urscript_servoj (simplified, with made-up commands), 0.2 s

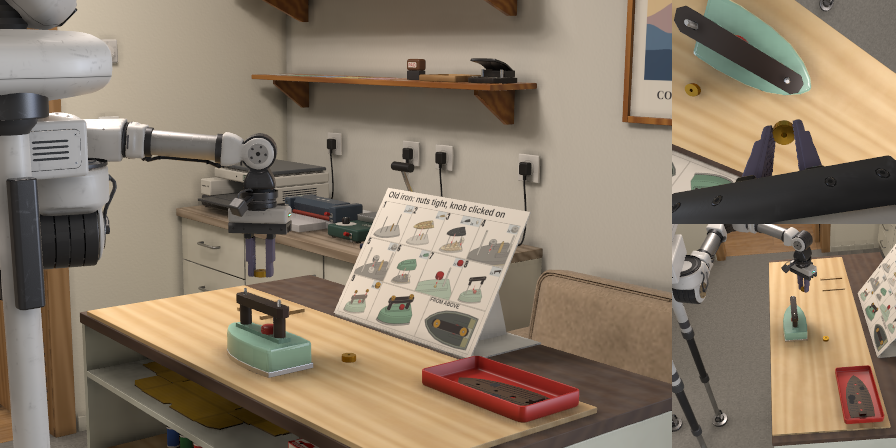R joints -75 107 89 111 74 84 -78, 677 141 158, 0 0 -100, -68 73 0, 23. Torso joints 660. Base. Camera -355 -1483 580, 59 79 -17, 80 -60 0
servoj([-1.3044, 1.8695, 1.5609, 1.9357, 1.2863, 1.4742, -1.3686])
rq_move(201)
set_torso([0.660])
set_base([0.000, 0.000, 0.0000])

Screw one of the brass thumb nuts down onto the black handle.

servoj([-1.3449, 1.8979, 1.5327, 2.0201, 1.2514, 1.4688, -1.8585])
rq_move(220)
set_base([0.000, 0.000, -0.0002])
